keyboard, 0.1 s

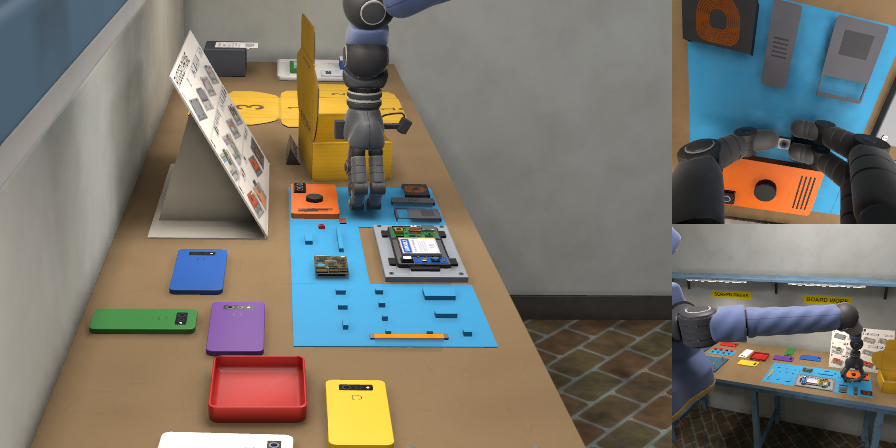R 59 617 1868, 0 100 -1, 18 -1 -98, 12, tips 0 -18 159, 15 17 160, -15 16 160. Base. Camera 622, 1 33 94, 100 -3 0

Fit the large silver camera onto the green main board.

> x5 thumb 0 4 0 index 0 -4 0 middle 0 -4 0
